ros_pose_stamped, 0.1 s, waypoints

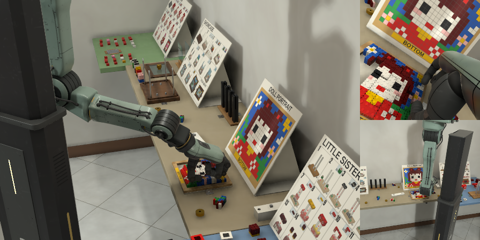R 263 -367 28, 5 1 -100, 69 -72 3, 25, tips 22 26 129, 22 86 131, 8 53 76, -14 51 68. Base. Camera -1015 -1132 940, 75 51 -43, 54 -84 -5
pose: {position: {x: 0.2626, y: -0.3665, z: 0.0279}, orientation: {x: 0.927, y: 0.375, z: 0.026, w: 0.006}}
gripper: {position: 0.0248}
thumb: {thumb_x: 0.0220, thumb_y: 0.0258, thumb_z: 0.1290}
index: {index_x: 0.0222, index_y: 0.0861, index_z: 0.1307}
middle: {middle_x: 0.0080, middle_y: 0.0532, middle_z: 0.0761}
ring: {ring_x: -0.0135, ring_y: 0.0509, ring_z: 0.0676}
base: {forward: 0.0000, left: 0.0000, turn_left: 0.000}

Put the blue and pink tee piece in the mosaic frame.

pose: {position: {x: 0.2619, y: -0.3677, z: 0.0232}, orientation: {x: 0.926, y: 0.376, z: 0.025, w: 0.006}}
gripper: {position: 0.0097}
thumb: {thumb_x: 0.0221, thumb_y: 0.0327, thumb_z: 0.1271}
index: {index_x: 0.0232, index_y: 0.0791, index_z: 0.1286}
middle: {middle_x: 0.0080, middle_y: 0.0533, middle_z: 0.0760}
ring: {ring_x: -0.0135, ring_y: 0.0509, ring_z: 0.0675}
base: {forward: 0.0000, left: 0.0000, turn_left: -0.001}
